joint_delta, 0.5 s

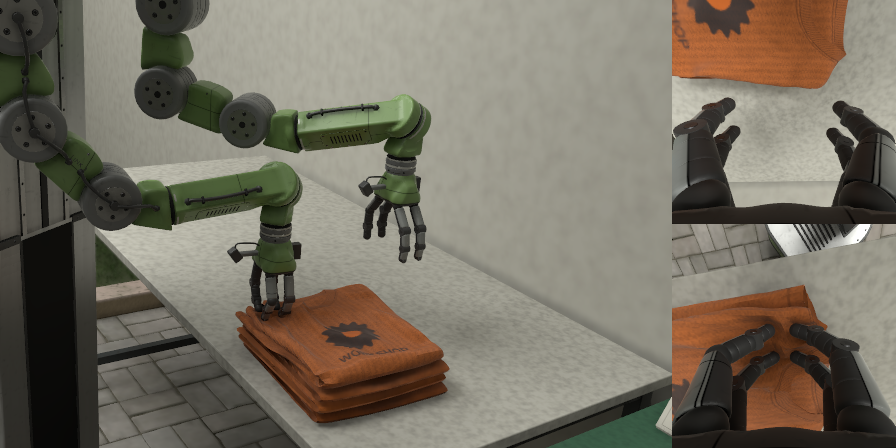R joints -51 5 26 65 140 119 50, 355 147 82, -1 0 -100, -78 63 0, 15, tips 18 -17 146, 18 14 146, -18 15 146, -18 -13 145. L joints 16 -4 68 39 47 -130 -2, 526 323 205, 0 0 -100, -83 56 0, 109, tips 18 62 147, 18 -63 147, -18 -63 147, -18 62 147. Torso joints 843. Base. Camera 1015 -1102 775, -37 86 -34, 90 42 8

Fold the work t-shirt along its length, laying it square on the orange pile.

R501496507504494511494521t500491501i500511501m500512501r500487501 L500500500500500500500501t500500500i500500500m500500500r500500500 B500500500
